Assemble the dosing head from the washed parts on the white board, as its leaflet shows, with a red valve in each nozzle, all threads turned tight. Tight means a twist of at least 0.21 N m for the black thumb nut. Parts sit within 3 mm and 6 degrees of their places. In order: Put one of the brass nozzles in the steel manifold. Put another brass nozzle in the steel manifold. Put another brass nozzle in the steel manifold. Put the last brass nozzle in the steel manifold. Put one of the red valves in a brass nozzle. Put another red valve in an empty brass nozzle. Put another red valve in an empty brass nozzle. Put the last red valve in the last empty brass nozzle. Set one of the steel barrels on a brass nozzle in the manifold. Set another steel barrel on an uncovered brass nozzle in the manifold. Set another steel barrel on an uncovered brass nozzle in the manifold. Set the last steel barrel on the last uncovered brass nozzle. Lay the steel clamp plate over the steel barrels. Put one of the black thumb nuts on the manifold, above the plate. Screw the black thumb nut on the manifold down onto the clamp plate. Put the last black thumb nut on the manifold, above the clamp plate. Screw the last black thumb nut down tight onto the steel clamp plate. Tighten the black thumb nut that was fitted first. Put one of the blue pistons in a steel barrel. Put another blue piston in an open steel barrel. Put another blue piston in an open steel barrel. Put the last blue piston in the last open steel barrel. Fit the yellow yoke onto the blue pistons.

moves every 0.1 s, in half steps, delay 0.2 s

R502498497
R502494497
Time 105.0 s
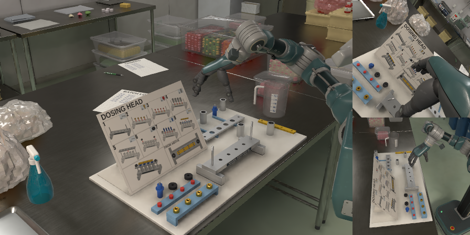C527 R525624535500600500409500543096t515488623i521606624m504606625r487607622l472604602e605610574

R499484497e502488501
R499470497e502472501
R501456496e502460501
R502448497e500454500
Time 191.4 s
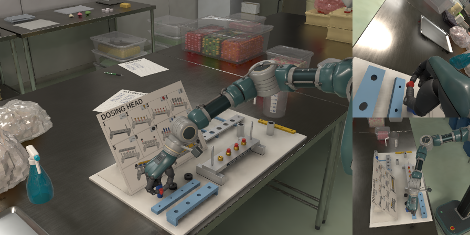C527 R483696507500600501415501448002t518533606i518558608m506544567r490540560l479540554e572617554

R593460552499518497500m500501498r500501498l500501499
R592460554499518497500e592468556
R586460559501520498500e597470550
R583460567500520500500r500502499l500501499e600472542
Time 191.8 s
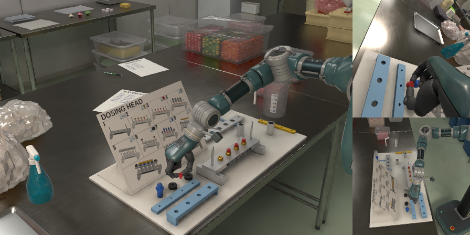C527 R500687517500600501410500457003t518533606i518558608m506544564r490541557l478541552e588609568

R576460572500522500500
R570460578501522498500
R565462582501520498500
R562472586499520497500
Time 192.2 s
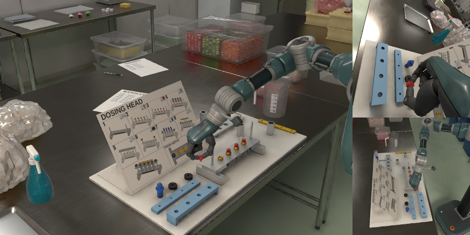C527 R516679531499600501405500470003t518533606i518558608m506545563r490543556l478542551e608604577

R558486589500520500500
R549516580500518500500
R541550564500516500500
R525578541501514498500e513516499
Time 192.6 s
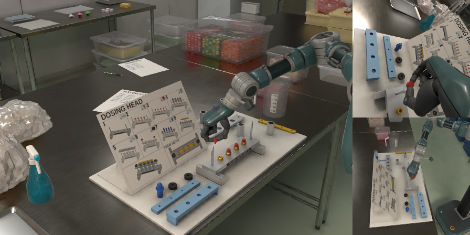C527 R529673549500600501401500485003t518533606i518558608m506545563r490543556l478542551e628601580

R514588522501512498500e491522499
R505574506e486518500
R504552501
R502524497
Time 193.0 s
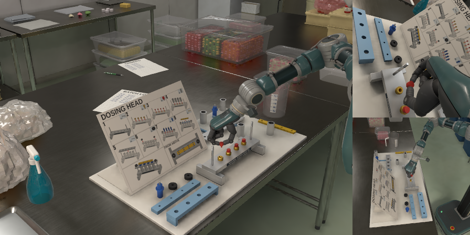C527 R535686560501600500400501495003t518533606i518558608m506545563r490543556l478542551e632604579

hold
R501498496
hold
hold
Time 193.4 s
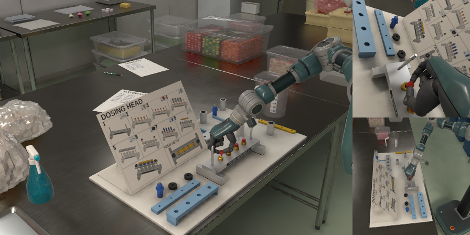C527 R536694560501600501400501496003t518533606i518558608m506545563r490543556l478542551e630606579

R498502499497502501500
R496506502495502504500
R496508502496500502500
R500510500
R501508496
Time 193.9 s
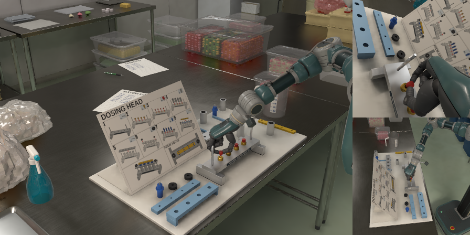C527 R535694561499600498400499496003t518533606i518558608m506545563r490543556l478542551e630606579

R502510497
R501508498
R501510498
hold
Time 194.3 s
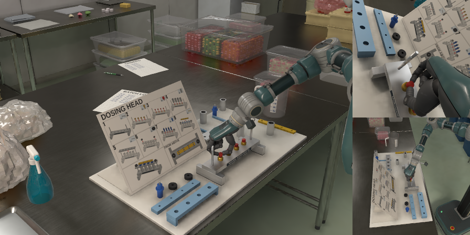C527 R535697561500600498400500496003t518533606i518558608m506545563r490543556l478542551e629607579

hold
hold
R501500496t500503499i501494497
Rt500501500i500498499
Rt500499500i500501500
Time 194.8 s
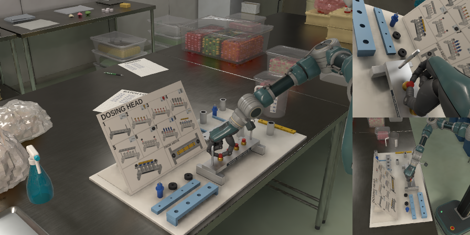C527 R535698561500600498400500496003t518533607i518558608m506545563r490543556l478542551e629608579

R502500497t500499500
Rt500498500i500502500
R502496497t500497500i500502500
R502478497t500494499i499507499m500500502r500499501l500499501
R499456497t500494500i499508499m500499506r500499502l501498505
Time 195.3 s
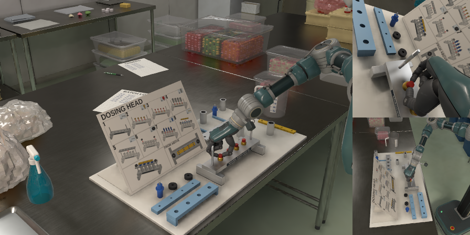C527 R535698561500600498400499496005t518532607i518559609m506545563r490543556l478542551e629608579

R499426497t499498500i499506500m500500506r500498506l500499503
R501404496i500502500m500500506r500499504l501498505
R502394497t500501500m500500505r500497504l500500503
R502398497m500499504r500499505l500500503
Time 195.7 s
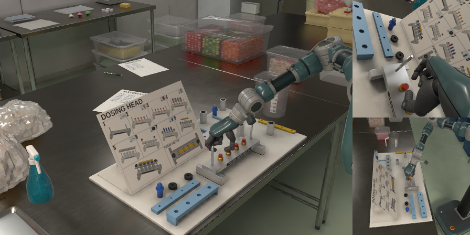C527 R535690561500600498400500496015t518525607i517567608m506544568r490542558l478541554e632605579

R501420496m500499503l500500502
R501446496e512482501
R501474496m500500501l501499502e504488501
Rr500500501
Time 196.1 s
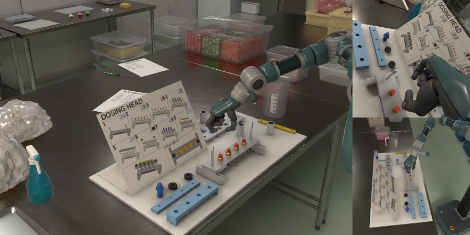C527 R535670561499600498400499496014t517526607i517567608m506543573r490540565l478540558e638600579

hold
hold
hold
B500497500
B500491499
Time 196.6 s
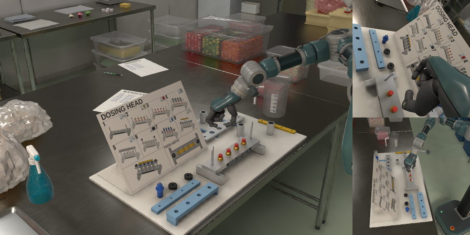C527 R535667561500600498400499496014t517526607i517567608m506543574r490540566l479539560e638598579

B500483499
B500476498
B501470497
B501465496
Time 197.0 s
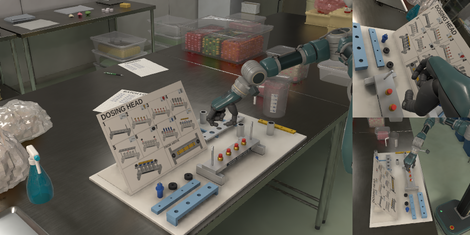C527 R536667563500600498400500496014t517526607i517567608m506543574r490540566l479539560e639598582

B501460496
B501456497
B501453496
B501451496
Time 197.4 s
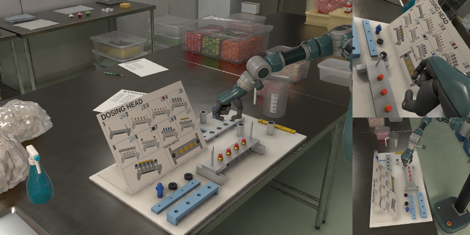C527 R543667577500600498400500497014t517526607i517567608m506543574r490540566l479539560e646598594

B500449495
B500449496
B500449496
B501451496
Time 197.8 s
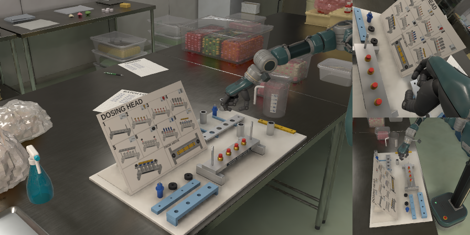C527 R552667596500600498400499498014t517526607i517567608m506543574r490540566l479539560e656598612

B501453496
B501457496
R500498496 B501461497
B501466497
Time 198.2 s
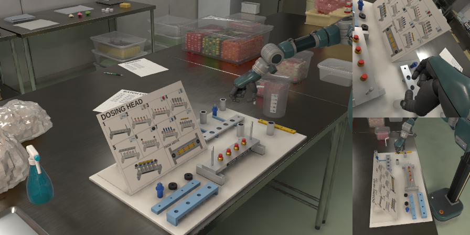C527 R563667615499600498400499500014t517526607i517567608m506543574r490540566l479539560e666598630

B500472498
B500478498
B500485499
B500492499
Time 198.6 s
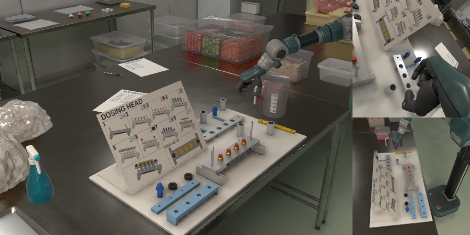C527 R570667629499600498400499500014t517526607i517567608m506543574r490540566l479539560e673598643

hold
hold
hold
hold
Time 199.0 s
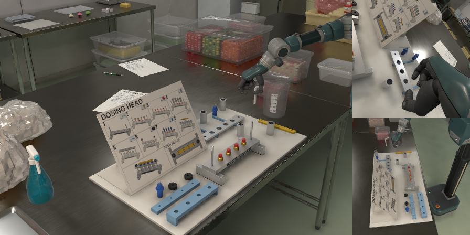C527 R572667633499600498400499501014t517526607i517567608m506543574r490540566l479539560e675598647

hold
E509501
R500498496 E532506
E563511
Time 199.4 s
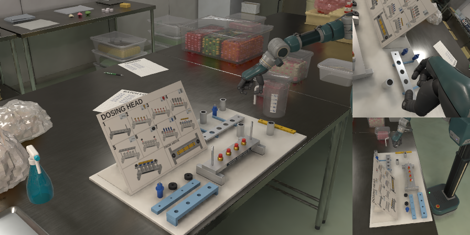C527 R572667633499600498400499501014t517526607i517567608m506543574r490540566l479539560e675598647

E588516
E595516
E578513
hold
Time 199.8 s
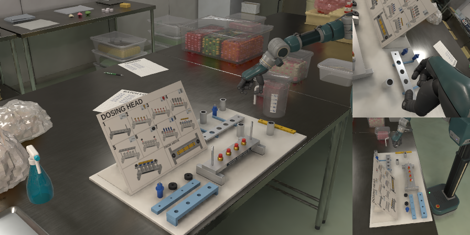C527 R572667632499600498400500501014t517526607i517567608m506543574r490540566l479539560e675598647

hold
hold
hold
hold
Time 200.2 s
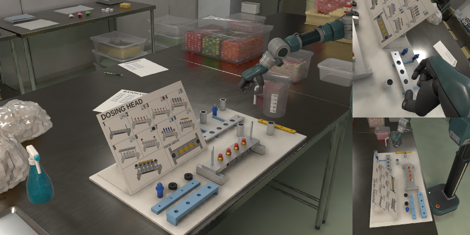C527 R572667632499600498400499501014t517526607i517567608m506543574r490540566l479539560e675598647

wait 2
Ri500501502
Rt500495508i499507510m499501510
Rt501482516i501522516m499511531
Rt501472517i502529514m499540547
Rt499470509i505528506m500553540
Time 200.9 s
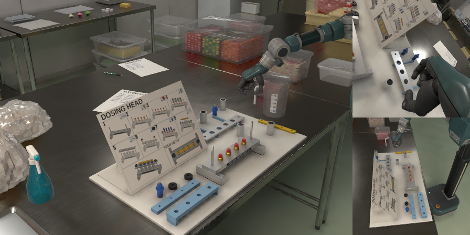C527 R572667632499600498400499501016t518526608i517570612m506543576r490540566l479539560e675598647

Rt498478501i504513501m501549519
Rt497489498i504507499m501527502
Rm501513499
hold
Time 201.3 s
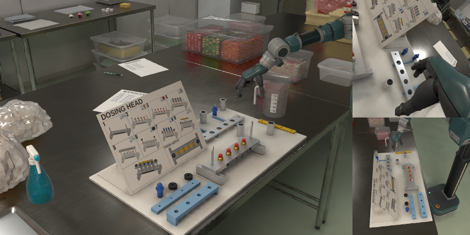C527 R572667632499600498400499501091t517492624i521603625m505593627r490540566l479539560e675598647

Ri501501500
R498502504t500504501i501495501m500494500
R493506519500502500500t500510501i500489501m500488500
R487514541500506500500t500512501i500486501
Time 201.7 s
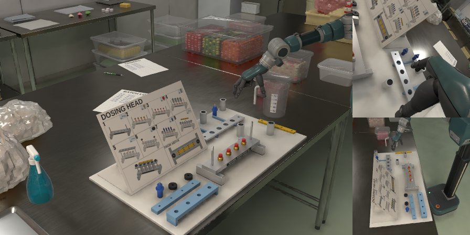C527 R572667632499600498400499501096t515488623i523606624m506606626r490540566l479539560e675598647

R479522562500512500500t500513500i500489500m500489500
R472530578502516499500t500511500i500489500m500488500
R467534588502520499500t500503500i500499500m500498500
R467534592502524499500t500508500i500496500m500496499r500500498l500500498
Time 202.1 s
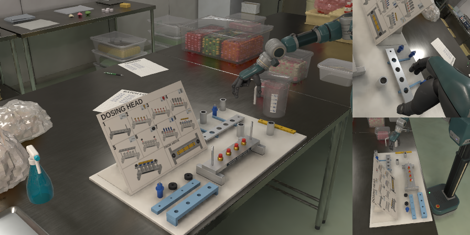C527 R569669640500600498400500505076t515501624i524591626m506593626r490540566l479539560e673599647

R468534594503526501500t500503500m500497500r499500500l500499500
R467534595504528500500t500504500i500498500m500496500l501500500e448512499
R467536595503528498500t499500500m500499500r500500501l500500501e435514497
R467536595502526499500t500503500i500499500m500499500e435518493
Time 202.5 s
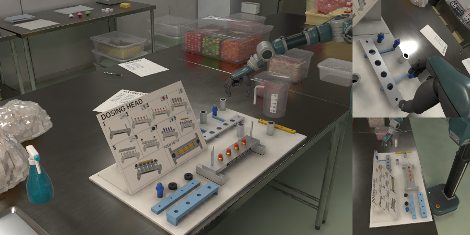C527 R563677659500600498402501520061t515510624i524585626m506586625r490540565l479539559e664601648

R468538594503524501500t499500500
R471536590503522501500t500499500
R472536580504518500500
R478534560503512501500t500499500
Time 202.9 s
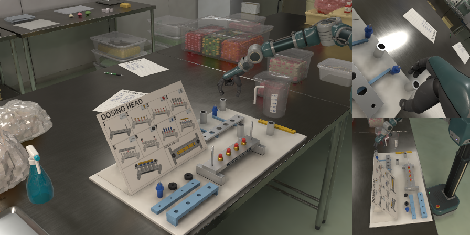C527 R556684679501600499407501538058t515511624i524584626m506584625r490540566l479539560e651605646

R488530533503506501500
R497522511
R502510499
hold
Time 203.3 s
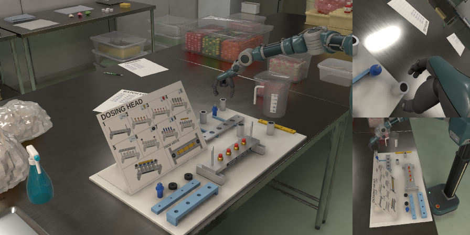C527 R551692693501600499411501546059t515510625i524584626m506584625r490540566l479539560e639613643

hold
hold
hold
hold
R500494496
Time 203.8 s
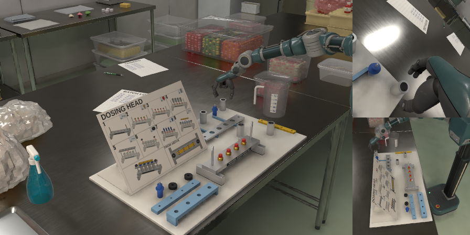C527 R551693693501600500411501546059t515510625i524584626m506584625r490540566l479539560e638614642

hold
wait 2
R502504492500502500500t500505500i500496500m500495500
R501512490
R501520490i500495500m500495500
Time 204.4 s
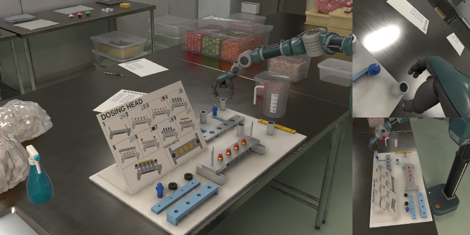C527 R551693693501600500411501546059t515510625i524584626m506584625r490540566l479539560e638614642

R500522493t500504500i500495500m500495500
R501522495t500504500i500495500m500495500
R501518495t500504500i500494500m500495500
R504510495t500504500i500494500m500495500
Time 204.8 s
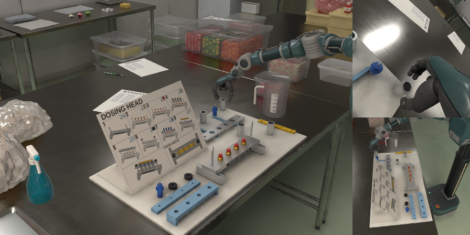C527 R551697693501600500412501547048t515515625i524578626m506578625r490540566l479539560e637616641

R501504495t500504500i500494500m500495500
Rt500504500i500494500m500495500
Rt500505500i500494500m500495500
R502498496t500505500i500494500m500495500
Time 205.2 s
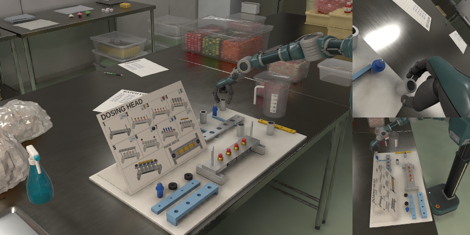C527 R551700692501600500412501547036t515519625i524571626m506571625r490540566l479539560e636618640

Rt500505500i500498500m500495500
Rt500501500m500495500
Rt500504499i500495499m500498499
R504498495499500498500t501512497i499491498m500495498r500501498l500500498
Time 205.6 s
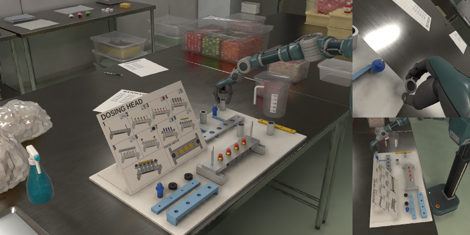C527 R551700693501600500412501547027t515524625i524566626m506566626r490540566l479539560e636618640

Rt501517496i499490497m500493497r500500497l501500497
R501498495r500500497
Rt501516496i498490497m500493497r500500497l501501497
Rr500500497
